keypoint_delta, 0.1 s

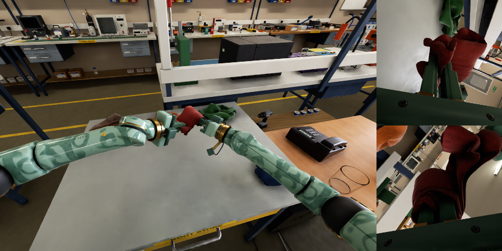R 21 351 469, -77 -3 64, -53 -54 -66, 4. L -27 360 421, 59 47 66, 32 -88 34, 7. Base. Head -3 40. Camera 1316, 0 64 76, 100 0 0

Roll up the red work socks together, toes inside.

R499495499494499493503498502 L500500500498505498500497501 B500500500
